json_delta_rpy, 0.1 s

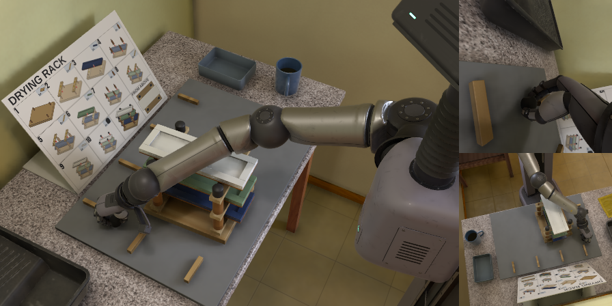R 671 -3 30, 7 -21 -98, 94 33 0, 21, tips 13 21 104, 20 55 105, 5 55 105, -9 33 56. Base. Camera 208 558 1055, 19 -63 -75, -95 -31 1

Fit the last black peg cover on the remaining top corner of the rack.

{"arm": {"grip": 0.23, "thumb": {"thumb_x": 0.1, "thumb_y": -1.3, "thumb_z": 0.1}}}
